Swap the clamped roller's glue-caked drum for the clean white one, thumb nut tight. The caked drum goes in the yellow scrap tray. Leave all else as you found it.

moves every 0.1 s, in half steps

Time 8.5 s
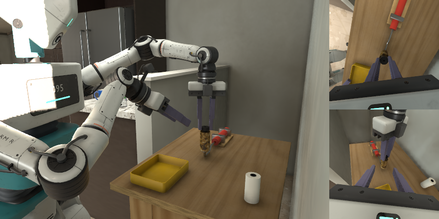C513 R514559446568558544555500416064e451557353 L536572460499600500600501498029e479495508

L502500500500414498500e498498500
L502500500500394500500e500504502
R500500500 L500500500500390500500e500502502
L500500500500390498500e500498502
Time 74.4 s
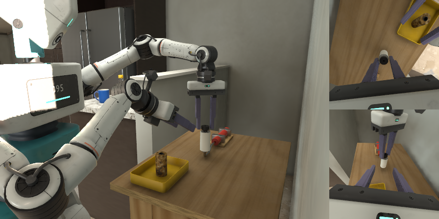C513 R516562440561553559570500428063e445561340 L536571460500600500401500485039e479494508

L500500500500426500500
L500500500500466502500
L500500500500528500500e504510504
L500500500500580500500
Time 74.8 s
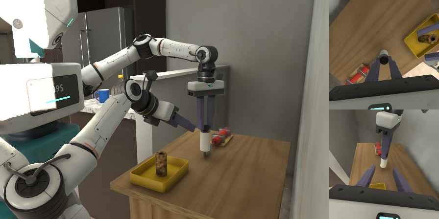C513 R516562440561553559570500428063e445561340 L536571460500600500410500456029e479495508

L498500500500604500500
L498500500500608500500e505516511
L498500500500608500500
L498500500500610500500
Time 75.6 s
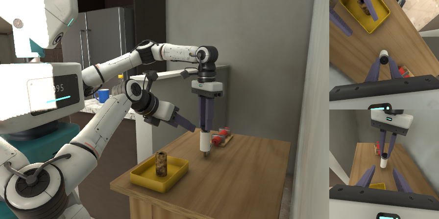C513 R516562440561553559570500428063e445561340 L536571460500600500466500594029e481500511

L496500500500608500500
L496500502500608502500
L496500502500610502500
L496502502500610500500
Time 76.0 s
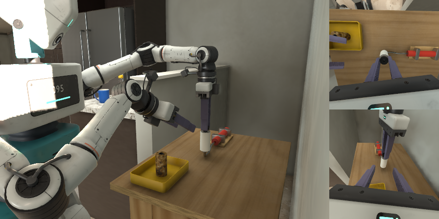C513 R516562440561553559570500428063e445561340 L536571460500600500536500593029e481503512

L496502502500608500500
L496502502502608502500e498494498
L496502502502608502500
L498502502502608502500
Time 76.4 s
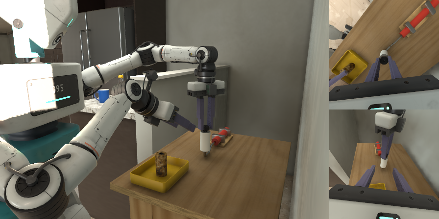C513 R516562440561553559570500428063e445561340 L536571460500600500596500528029e481502512

L498502504502608500500
L498502504500608500500e498496502
L498502504502608500500
L498502502502608500500
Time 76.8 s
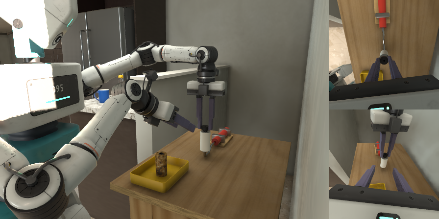C513 R516562440561553559570500428063e445561340 L536572460500600500587500450029e481502512

L498502502500610500500
L498502502500610500500
L500502502502608500500
L500502502500608500500
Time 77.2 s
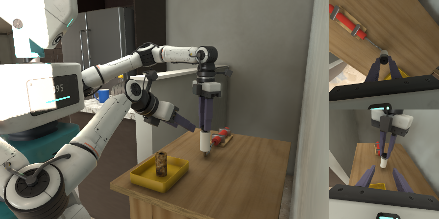C513 R516562440561553559570500428063e445561340 L536572460500600500523500403029e481503512

L500502502500608500500
L500502502502602500510
L500502502500574500509
L500502500500542500500
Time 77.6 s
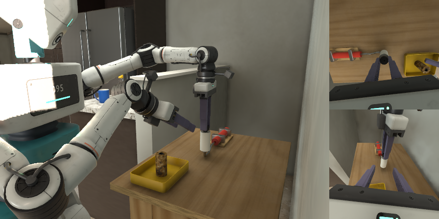C513 R516562440561553559570500428063e445561340 L536572460500600500454500411029e482504512

L500502500502518500500
L500500500500506500500
hold
hold
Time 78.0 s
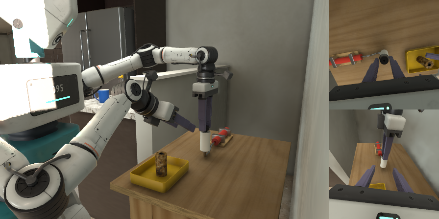C513 R516562440561553559570500428063e445561340 L536572461500600500447500416038e482504512

hold
hold
L500500498500454500500e500500498
L500500500500410500500
L500500500500394500500
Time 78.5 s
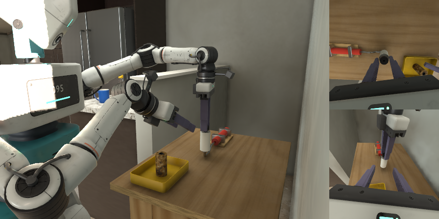C513 R516562440561553559570500428063e445561340 L536572460500600500477500403038e481504512

L500498500500392500500e498490496
L500498500500390500500
L500500500500390500500
L500500500500392500500e498490496
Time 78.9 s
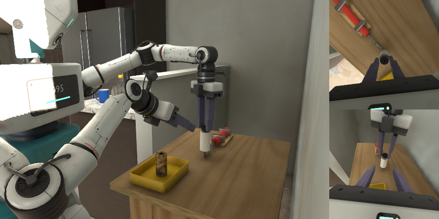C513 R516562440561553559570500428063e445561340 L536572460500600500555500417038e481501511

L500500500500392500500
L500500500500392500500
L500500500500392500500e496488496
L500500500500392500500
